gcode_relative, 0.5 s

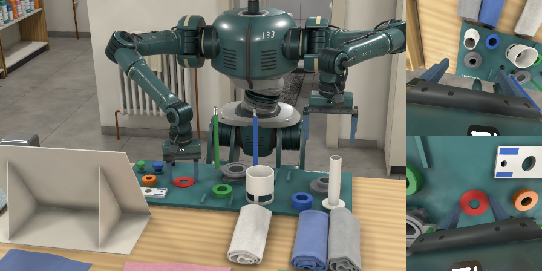R 478 -148 27, 0 0 -100, 25 -97 0, 64. L 511 274 206, 0 0 -100, 0 -100 0, 110. Base. Camera 2061 303 886, -89 -22 -40, -22 98 -4

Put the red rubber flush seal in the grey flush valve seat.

T1 G91 G1 X0.2 Y0.4 Z12.2 A0.0 B0.0 C0.0 S53.3
